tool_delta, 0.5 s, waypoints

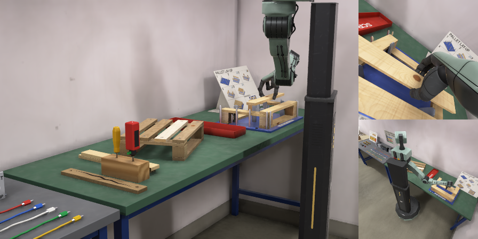R 518 495 2952, -1 100 -3, -82 0 57, 49, tips 20 22 149, 31 90 150, 9 90 149, -13 52 67. Base. Camera 1496, 0 21 98, 100 0 0

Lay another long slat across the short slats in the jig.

R497500518500500501485t502529493i498486497m499486496r500499500 B500500500
